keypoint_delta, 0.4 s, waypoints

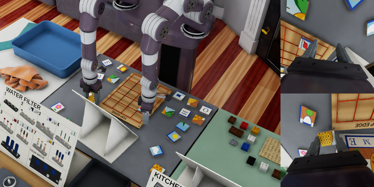R -201 1328 1313, -1 100 -1, 89 0 -46, 50. L 70 1331 1206, 0 100 0, -24 0 -97, 62. Base. Camera 1389, 2 70 71, 100 -3 0

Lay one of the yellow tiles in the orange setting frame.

R586499530508500502497500501 L513500401535500499466499501 B500500500
